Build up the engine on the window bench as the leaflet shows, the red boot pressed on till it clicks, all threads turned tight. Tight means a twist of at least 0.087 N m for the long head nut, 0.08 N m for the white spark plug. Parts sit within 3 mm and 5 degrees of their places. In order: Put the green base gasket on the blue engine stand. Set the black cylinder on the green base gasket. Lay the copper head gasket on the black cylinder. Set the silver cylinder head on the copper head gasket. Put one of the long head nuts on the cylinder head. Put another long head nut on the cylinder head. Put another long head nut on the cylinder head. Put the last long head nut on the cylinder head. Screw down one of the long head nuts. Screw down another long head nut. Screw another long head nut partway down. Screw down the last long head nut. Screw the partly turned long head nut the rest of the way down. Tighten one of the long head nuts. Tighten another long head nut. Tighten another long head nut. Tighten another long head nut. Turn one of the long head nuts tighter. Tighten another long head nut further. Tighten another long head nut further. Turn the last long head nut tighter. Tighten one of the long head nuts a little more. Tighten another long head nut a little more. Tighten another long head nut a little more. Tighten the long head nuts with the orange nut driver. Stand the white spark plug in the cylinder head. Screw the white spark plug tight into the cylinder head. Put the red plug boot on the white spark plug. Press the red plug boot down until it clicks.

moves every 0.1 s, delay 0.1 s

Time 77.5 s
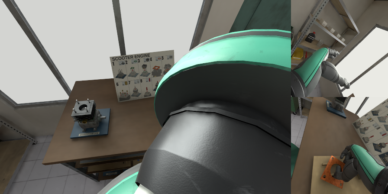C547 R545659343491599485407497537013t517527606i517567608m506543574r490540566l478539560e566596264 L361532212493510599599515505096t515512623i521394624m504394625r487393622l472396602e442598162 E446548

Ri500495500
Rt500502500i500495500
Rt500503500i500495500
Rt501504500i501495500
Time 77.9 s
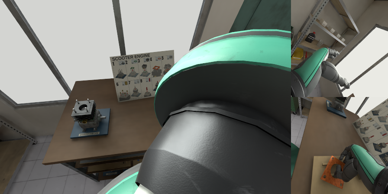C547 R545659343491599485407497537008t517529606i518562608m506543574r490540566l478539560e566596264 L361532212493510599599515505096t515512623i521394624m504394625r487393622l472396602e442598163 E446548

Rt500504500i500495500
R500501500t500504500i500495500
Rt500500499i500499499m500500499l500500499
Rt501502498i501497497m500500498r500501498l501500498
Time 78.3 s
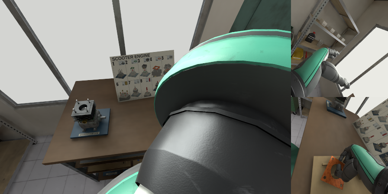C547 R545660343491599485407497537003t517532607i518558609m506543574r490540566l478539560e566596264 L361532212493510599599515505096t515512623i521394624m504394625r487393622l472396602e442598162 E446548

Rm500500497r500500497l501500497
Rt501504499i501496499m500500497r500500497
Rt500503499m500500497r500500497l500500497
R500499500m500500497r500500497
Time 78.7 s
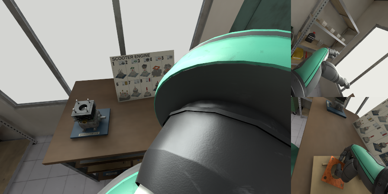C547 R545660343491599485407497537003t518533606i519558607m506543572r490540564l479539557e566596264 L361532212493510599599515505096t515512623i521394624m504394625r487393622l472396602e442598162 E446548

R500497500i501495498m500500497r500501498l500501498
R500495500r500501498
R500493500m500501498l500501498
R500491500m500501498r500501498
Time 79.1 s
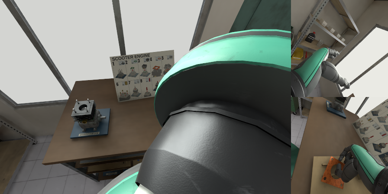C547 R545658343491599485407497537002t518533606i519557608m506544568r490541561l479540555e566596264 L361532212493510599599515505096t515512623i521394624m504394625r487393622l472396602e442598162 E446548

R500489500
R500487500m500500498r500501498
R500487500
R500489500
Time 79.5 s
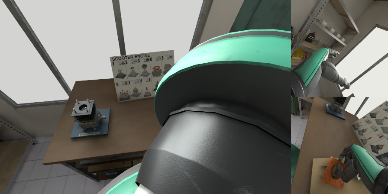C547 R545654343491599485407497537002t518533607i519557608m506545566r490541559l478540553e567595263 L361531212493510599599515505096t515512623i521394624m504394625r487393622l472396602e442598162 E446548

R500494500
hold
hold
R492491501
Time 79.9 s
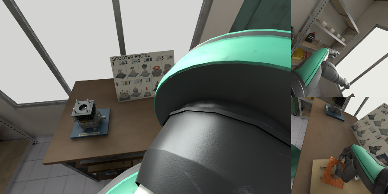C547 R545651343491599485407497537002t518533607i519557608m506544565r490542558l478540553e567594263 L361531212493510599599515505096t515512623i521394624m504394625r487393622l472396602e442598162 E446548

R483481501500499500500
R475472502501498499500e506496500
R470465503501497499500e515491503
R467461503501497500500e522486508
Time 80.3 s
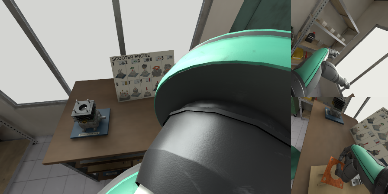C547 R538644344492599486407498536002t518533607i519557608m506544565r490542558l478540553e568594262 L361531212493510599599515505096t515512623i521394624m504394625r487393622l472396602e441598162 E446548

R464460502501497500500e517490512
R463461503501497500500m500500501e516491518
R462461503501497500500r500500501e516492524
R460464503501496500500e509497529
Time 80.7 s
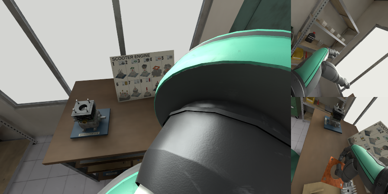C547 R523627345494599487405498532002t518533607i519557608m506544565r490542558l478540553e576589268 L361532212493510599599515505096t515512623i521394624m504394625r487393622l472396602e442598163 E446548

R457467503501496500500m500500501
R454472503502496500500l500500501
R452477503502496500500
R449482503502496500500
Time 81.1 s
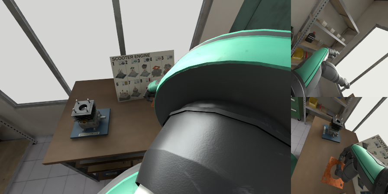C547 R505613346496599489403499526002t518533607i519557608m506544566r490542559l478540553e577589282 L361531212493510599599515505096t515512623i521394624m504394625r487393622l472396602e441598162 E446548

R447487503502495499500
R447493503502495499500
R447496504502495500500
R446498504502495501500e469501539
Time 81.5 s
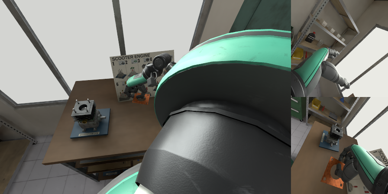C547 R483608347499600492402501519002t518533607i519557608m506544567r490542559l478540554e570590302 L361531212493510599599515505096t515512623i521394624m504394625r487393622l472396602e442598162 E446548

R445499503502496500500e464502535
R445499503502496500500e460501532
R446499503502495500500e457500527
R446500503502495500500e454501522
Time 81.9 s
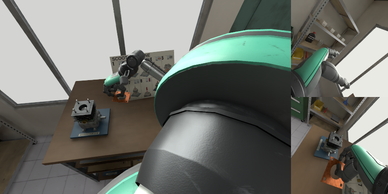C547 R460607348501600495401502512002t518533607i519557608m506544567r490542559l478540554e555590319 L361531212493510599599515505096t515512623i521394624m504394625r487393622l472396602e442598162 E446548

R445499502502495500500e451500517
R445500502502495501500e449500512
R445499502502495501500e449497508
R445500502502495500500e448495505
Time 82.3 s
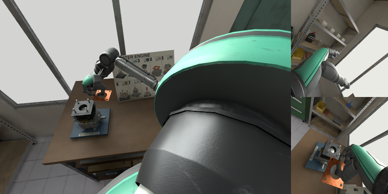C547 R438607350503600498400503505002t518533607i519557608m506544567r490542559l478540554e534589327 L361531212493510599599515505096t515512623i521394624m504394625r487393622l472396602e442598162 E446548

R446499502503495500500e449491502
R450500501503495501500
R457501500502496501500
R473508500501497501500
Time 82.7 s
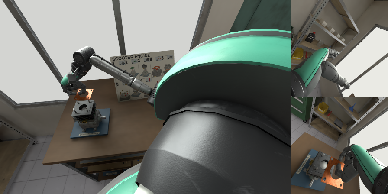C547 R415607351504600501400504498002t518533607i519557608m506544567r490542559l478540554e513585329 L361532212493510599599515505096t515512623i521394624m504394625r487393622l472396602e442598162 E446548

R487512499
R496509499
hold
hold
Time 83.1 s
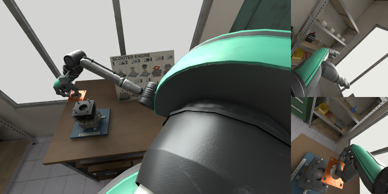C547 R408611351503600502400503496002t518533607i519557608m506544567r490542559l478540554e506584328 L361532212493510599599515505096t515512623i521394624m504394625r487393622l472396602e442598162 E446548

Rt502503498
hold
hold
R506504491502499499500
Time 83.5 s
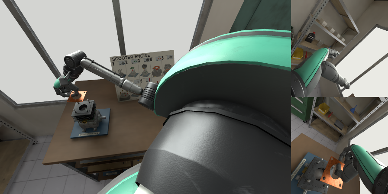C547 R408611351503600502400503496002t518533607i519557608m506544567r490542559l478540554e507584328 L361532212493510599599515505096t515512623i521394624m504394625r487393622l472396602e442598162 E446548

R511509482503497499500
R511513483502497500500
R507512490501498500500
R503508495
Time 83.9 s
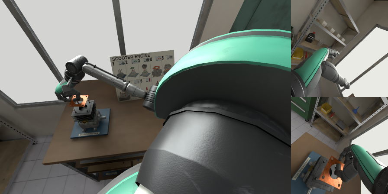C547 R411615346503600505400503493002t519533607i519557608m506544567r490542559l478540554e511587326 L361532212493510599599515505096t515512623i521394624m504394625r487393622l472396602e442598162 E446548

hold
hold
hold
R500500500501496496500
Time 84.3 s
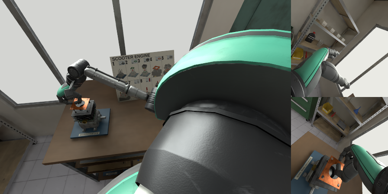C547 R412617345503600506400504492002t519533607i519557608m506544567r490542559l478540554e512588325 L361532212493510599599515505096t515512623i521394624m504394625r487393622l472396602e442598162 E446548

R499500500501493493500
R499500500501495495500
hold
R500500500500499499500
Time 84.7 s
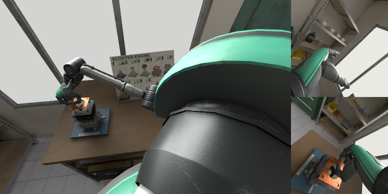C547 R412617345509599507402510486002t519533607i519557608m506544567r490542559l478540554e509586327 L361532212493510599599515505096t515512623i521394624m504394625r487393622l472396602e442598162 E446548

Rt499503498
R500499500500500500500
hold
R500499500501500498500
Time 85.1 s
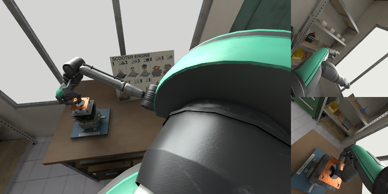C547 R412617345510599508402511485002t519533607i519557608m506544567r490542559l478540554e508586327 L361532212493510599599515505096t515512623i521394624m504394625r487393622l472396602e442598162 E446548

R500500500501499496500
R499502500
R499504500
R500505500
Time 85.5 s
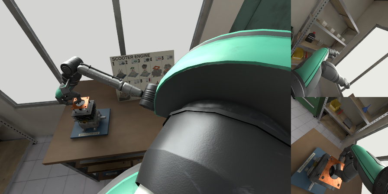C547 R412617345513599509402515484002t519533607i519557608m506544567r490542559l478540554e507585327 L361532212493510599599515505096t515512623i521394624m504394625r487393622l472396602e442598162 E446548

R501506499
R500499500
R500499500
hold
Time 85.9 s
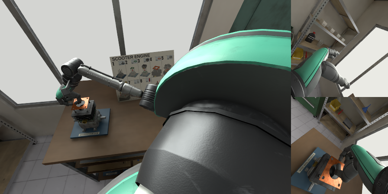C547 R411618345513599509402514484002t519533607i519557608m506544567r490542559l478540554e507585327 L361531212493510599599515505096t515512623i521394624m504394625r487393622l472396602e441598163 E446548

hold
hold
hold
R501498499500501501500
R502496499500503502500
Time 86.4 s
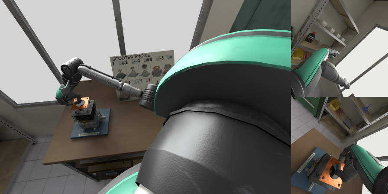C547 R411618345513599509402514484002t518533607i519557608m506544567r490542559l478540554e507585327 L361532212493510599599515505096t515512623i521394624m504394625r487393622l472396602e442598162 E446548

R502496500501503502500
R501497500501502502500
hold
R501499500500501500500
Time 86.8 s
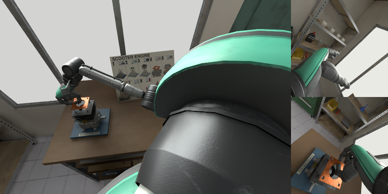C547 R412617345511599509401512488002t518533607i519557608m506544567r490542559l478540554e509586327 L361532212493510599599515505096t515512623i521394624m504394625r487393622l472396602e442598162 E446548

hold
hold
R500500500
R499500500499500498500
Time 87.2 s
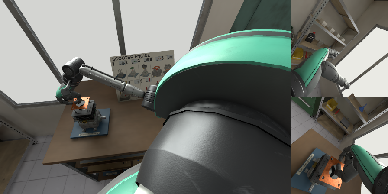C547 R412617345511599509401512489002t518533607i519557608m506544567r490542559l478540554e509586327 L361532212493510599599515505096t515512623i521394624m504394625r487393622l472396602e442598162 E446548

R498500500498501496500
R498501500
R499504500
R500506499
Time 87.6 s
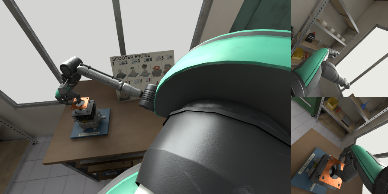C547 R412617345514599507402515490002t518533607i519557608m506544567r490542559l478540554e507585327 L361532212493510599599515505096t515512623i521394624m504394625r487393622l472396602e442598162 E446548

R501505500
R500499500
hold
R499498500
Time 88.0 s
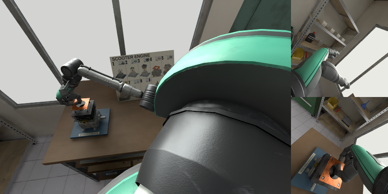C547 R412618345514599507402515489002t518533607i519557608m506544567r490542559l478540554e507585326 L361532212493510599599515505096t515512623i521394624m504394625r487393622l472396602e441598162 E446548

hold
hold
hold
R500497499501500500500
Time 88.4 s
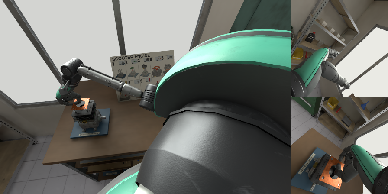C547 R412618345514599507402515490002t518533607i519557608m506544567r490542559l478540554e507585327 L361532212493510599599515505096t515512623i521394624m504394625r487393622l472396602e442598162 E446548

R500494499502500499500
R501495499
hold
hold
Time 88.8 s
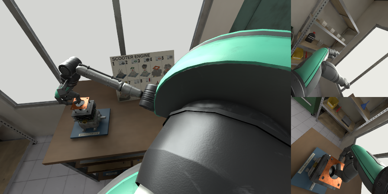C547 R412617345515598509402516490002t518533607i519556608m506544567r490542559l478540554e507585327 L361532212493510599599515505096t515512623i521394624m504394625r487393622l472396602e442598162 E446548

hold
R500500501499500499500
R499500501499500498500
R499500500499500498500
R499502500
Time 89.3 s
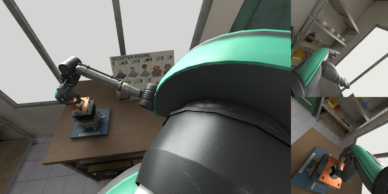C547 R412617345516598508402517490002t518533607i519556608m506544567r490542559l478540554e506585327 L361532212493510599599515505096t515512623i521394624m504394625r487393622l472396602e442598162 E446548

R500505500
R501506500
R500505500
R500505500
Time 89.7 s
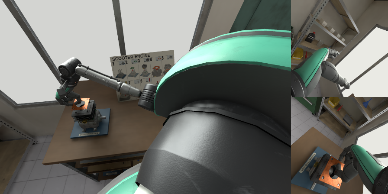C547 R412619345517598507402518490002t518533607i519556608m506544567r490542559l478540554e506585327 L361532212493510599599515505096t515512623i521394624m504394625r487393622l472396602e442598162 E446548

R500505500
R500505500
R500505500
R500506500
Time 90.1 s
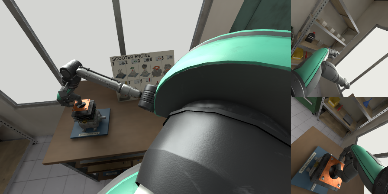C547 R412621345517598507402518490002t518533607i519556608m506544567r490542559l478540554e506585326 L361532212493510599599515505096t515512623i521394624m504394625r487393622l472396602e442598162 E446548

R500506500
R500505500
R500500500
hold
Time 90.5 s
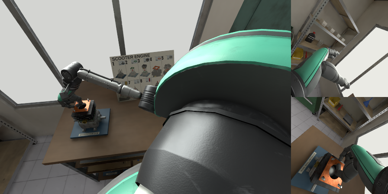C547 R412623345517598508402518490002t518533607i519556608m506544567r490542559l478540554e506586326 L361531212493510599599515505096t515512623i521394624m504394625r487393622l472396602e441598163 E446548

hold
hold
hold
hold
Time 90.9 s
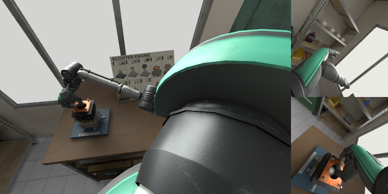C547 R412623345517598507402518489002t518533607i519556608m506544567r490542559l478540554e506586326 L361532212493510599599515505096t515512623i521394624m504394625r487393622l472396602e442598162 E446548

Rl501500500
R500499500t499500499i499501499m500499502r500499502l501500501
Rt499495499i499509500m500499505r500499504l500500502
Rt499490500i498514500m500499507r500499505l500500503
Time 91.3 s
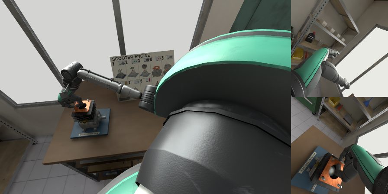C547 R412623345517598507402518490003t518532607i519557607m506544568r490541560l479540555e506586326 L361532212493510599599515505096t515512623i521394624m504394625r487393622l472396602e442598162 E446548

Rt499489501i498513501r500499505l500500503
Rt499493500
Rt499498499i499503500
Rl500499501
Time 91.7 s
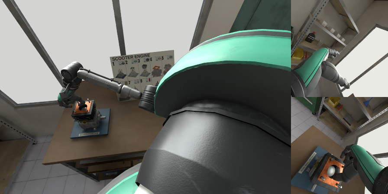C547 R412623345517598507402518490020t517522607i517571608m506543574r490540566l479540558e506586326 L361532212493510599599515505096t515512623i521394624m504394625r487393622l472396602e442598162 E446548

hold
hold
R500499500l501500501
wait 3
R501486500
R502473500
R509469502500502503500
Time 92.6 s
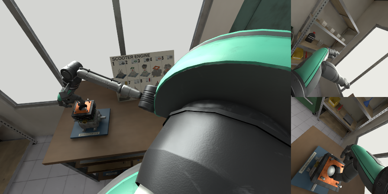C547 R412620345517598507402518490020t516522606i517571608m506543574r490540566l479540559e506585326 L361532212493510599599515505096t515512623i521394624m504394625r487393622l472396602e442598162 E446548

R520474504499506505500
R535489507499510508500
R546503510499514511500
R551511511499515512500
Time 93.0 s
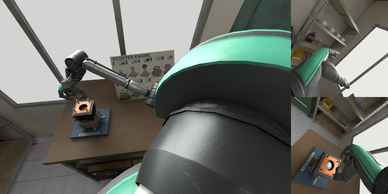C547 R420611346510599506401511498020t516522606i517571608m506543574r490540566l479540559e516587328 L361532212493510599599514505096t515512623i521394624m504394625r487393622l472396602e442598163 E446548

R552511510499515512500
R551511510499515511500
R550512510499515511500
R551512510496516508500e552503465
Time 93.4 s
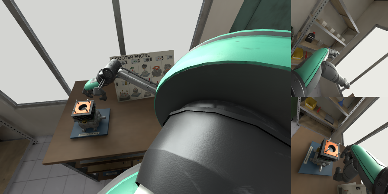C547 R441615350493600504402492520020t516522606i517571608m506543574r490540566l479540559e545592321 L361531212493510599599515505096t515512623i521394624m504394625r487393622l472396602e441598162 E446548

R553513511493516505500
R554514512491516504500
R554514511490516503500
R554513511489516503500
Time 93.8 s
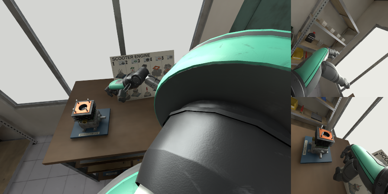C547 R463620355482598498411485544020t516522606i517571608m506543574r490540566l479540559e565592306 L361532212493510599599515505096t515512623i521394624m504394625r487393622l472396602e442598163 E446548

R554514511489516503500
R554514511489516503500
R554514511490516503500
R554513511490516503500
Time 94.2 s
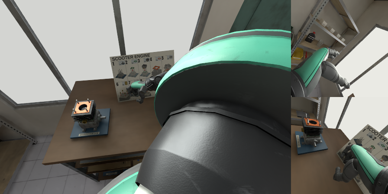C547 R485625359475596487425490566020t516522606i517571608m506543574r490540566l479540559e575589292 L361532212493510599599515505096t515512623i521394624m504394625r487393622l472396602e442598162 E446548

R554513511490516503500
R554513510491516504500
R554513509493517505500
R555513509495517506500
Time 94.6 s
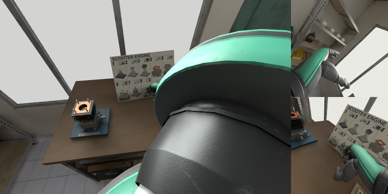C547 R508630364466592481444497583020t516522606i517571608m506543574r490540566l479540559e580587280 L361532212493510599599515505096t515512623i521394624m504394625r487393622l472396602e442598162 E446548

R555513509496517507500
R554513509496517507500
R553513508497517507500
R548513507497516506500
